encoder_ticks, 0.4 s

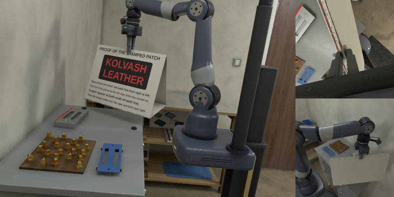R joints 33 17 65 0 97 1, 424 -224 1293, 1 -1 -100, -56 -83 0, 12. Torso joints 587. Base. Camera 370 1120 1379, -4 -97 -23, -99 2 11
2419,2239,2786,2050,3157,2061,12,587,0,0,2048

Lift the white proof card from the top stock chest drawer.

2430,2243,2797,2049,3143,2123,0,587,0,0,2048
